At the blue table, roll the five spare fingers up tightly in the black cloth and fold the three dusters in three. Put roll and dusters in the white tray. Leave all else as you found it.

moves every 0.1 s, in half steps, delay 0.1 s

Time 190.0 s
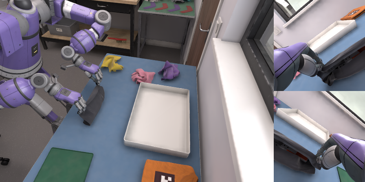C544 R434668392527596494593472477000t515550620i521560626m503556624r488551622e332639364 L446668441527596493407528523000t517445618i523442626m505450623r487451622e451605508

hold
hold
R502498499 L503500501
R508498497 L506498500
R516496497499500503500 L511494496501500502500
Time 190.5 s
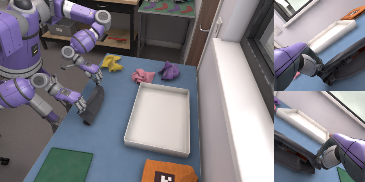C544 R434667392527596494593472477000t515550620i521560626m503556624r488551622e332639364 L446668441527596494407528523000t517445618i523442626m505450623r487451622e451605508

R522494497499498504500 L517492494
R528490495500498506500 L523492494501498502500
R532492494503500508500 L525492494501498504500
R534494493503500508500 L525494494499500504500
R534498493501500508500 L523496494499500504500
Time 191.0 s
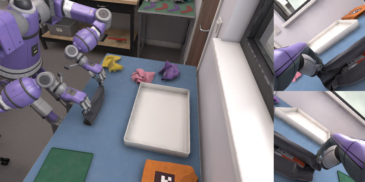C544 R441666391522597495595477477000t515550620i521560626m503556624r488551622e341640363 L451666440525597495406525523000t517445618i523442626m505450623r487451622e452603510

R534500493501500508500 L523498494501500504500
R534502493503500509500 L523500492501500504500e503484503
R533504491503500509500 L523500492502500506500
R534506493503500509500 L521500493500500506500
R530508494502500512500 L518502496500500506500
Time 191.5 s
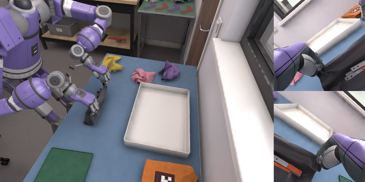C544 R450666389514599497596486477000t515550620i521560626m503556624r488551622e353642364 L457666438520598496405521523000t517445618i523442626m505450623r487451622e452600512

R528506495503500509500 L518502496501500504500
R520506496502500506500 L512502498501500504500
R511504496501500504500m501490495 L506502498
R504502499 L502500499
hold
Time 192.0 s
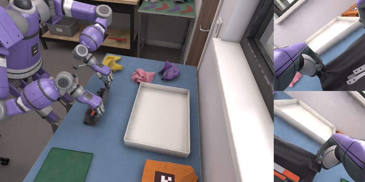C544 R455668388507600498597493477000t515550620i521560626m503556624r488551622e361642365 L460666437517599496404517523000t517445618i523442626m505450623r487451622e452599513

hold
hold
Rt504521488i498477490m502492496r500501500
Rt502505497i499488495m501499499r500507500
Rt500485504i498503499m501507501r500508499
Rt499478505i494510501m500509501r500511500
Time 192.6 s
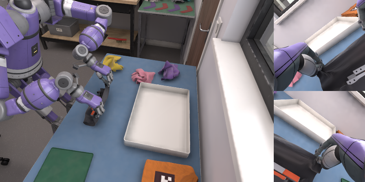C544 R455668388507600498597493477000t516550620i527555625m504556625r488553622e361642365 L460666437517598496404517523000t517445618i523442626m505450623r487451622e452599513

Rt501476505i497510500m500508500r500509500
Rt500487502i498506500m500504500
Rt500497500m500501500r500503500
Ri500499500
hold
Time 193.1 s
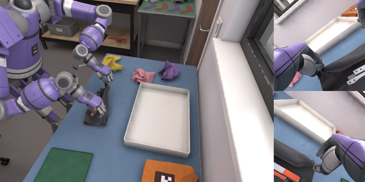C544 R455668388507600498597493477023t515528624i521566625m504566625r488566621e361642365 L460666437517598496404517523000t517445618i523442626m505450623r487451622e452599513

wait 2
R501494497
R503486495501500502500
R501474489501500504500
R499466484499500504500
R497470478499500504500
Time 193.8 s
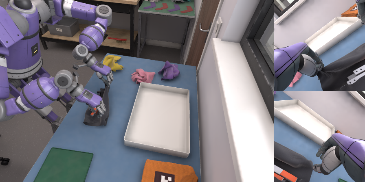C544 R455664386505600499597495477023t515528624i521565625m504566625r488566621e362641364 L460666437517598496404517523000t517445618i523442626m505450623r487451622e452599513

R494482475502500506500
R480494473
R470500474501500504500
R463502477501500504500
R462504481
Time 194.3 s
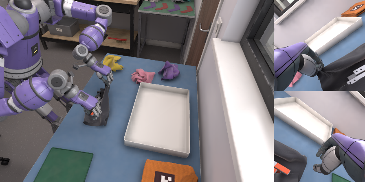C544 R450661379501600500597499477023t515528624i521565625m504566625r488566621e359637360 L460666437517598496404517523000t517445618i523442626m505450623r487451622e452599513

R468506487501500502500
R479504492
R491502497
Re498492494
hold
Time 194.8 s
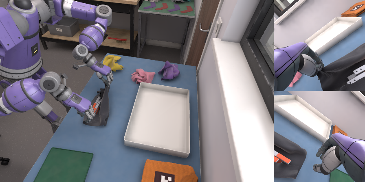C544 R444662377500600500597500477023t515528624i521565625m504566625r488566621e352634357 L460666437517598496404517523000t517445618i523442626m505450623r487451622e452599513

hold
R498502501i500501500r500501500 L502500499
R495504504t500497500i500504500m500503500r500503500 L504500499
R490506508 L506500500
R486506509r500502500 L508500499
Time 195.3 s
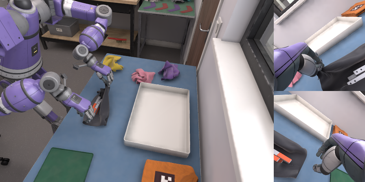C544 R443663377500600500597500477026t515526624i521567625m504567625r488568621e351633356 L461666437517598496404517523000t517445618i523442626m505450623r487451622e452599513

R483508512501502502500t500496500i500504500m500504500r500504500 L513502500
R482512515t500497500i500502500m500503500r500503500 L513502500
R482512515t500494500i500505500m500505500r500506500 L513504500
R482512515t500497500i500502500m500502500r500502500 L513504500
R483512512t500494500i500506500m500506500r500506500 L515504499
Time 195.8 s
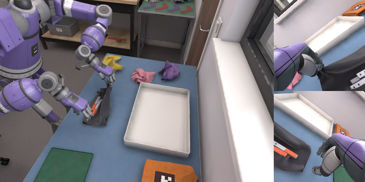C544 R439665381499600500597501476037t515521624i521573625m504573625r488574621e348633357 L464667437517599496404517523000t517445618i523442626m505450623r487451622e452599514

R483514512t500498500i500502500m500502500r500502500 L515504499
R485514513t500494500i500507500m500507500r500506500 L515504499
R485514513t500498500i500502500m500502500r500502500 L515504499
R487514511t500493500i500507500m500507500r500507500 L515506499e502494499
R487514511t500498500i500502500m500501500r500502500 L515506499
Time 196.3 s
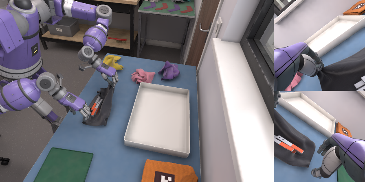C544 R434669384499600500597501476049t515515624i521579625m504579625r487579621e344634358 L468668437517599496404517523000t517445618i523442626m505450623r487451622e452600514

R489514510t500493500i500506500m500506500r500506500 L515506499
R490514509t500498500i500501500m500502500r500502500 L515506499
R492514509t500493500i500506500m500507500r500507500 L515508501
R492514509t500498500i500502500m500502500r500502500 L515508501
R492514509t500493500i500507500m500506500r500506500 L515510499
